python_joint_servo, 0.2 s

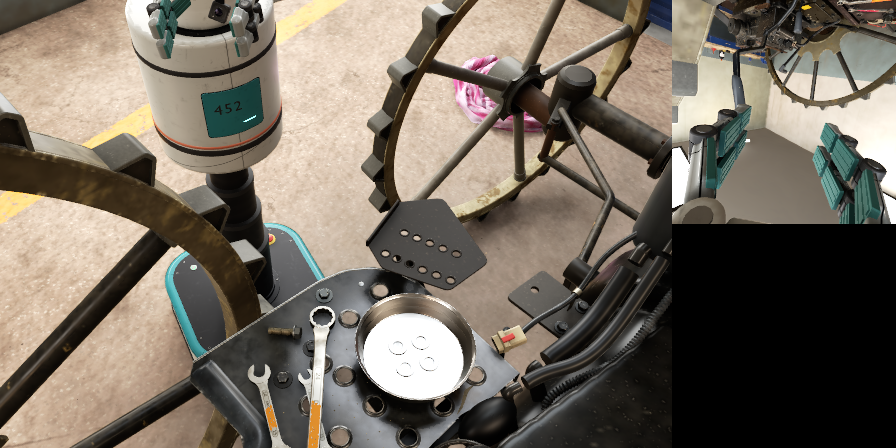R joints 2 -13 135 -79 28 -96, 530 -135 389, 86 -50 -9, 50 86 8, 80. Torso joints 358. Camera 1165 -289 816, -57 29 -77, 45 89 0
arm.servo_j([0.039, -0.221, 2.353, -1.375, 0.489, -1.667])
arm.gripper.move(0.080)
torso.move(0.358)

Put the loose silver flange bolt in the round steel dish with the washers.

arm.servo_j([0.007, -0.164, 2.355, -1.270, 0.596, -1.682])
arm.gripper.move(0.040)
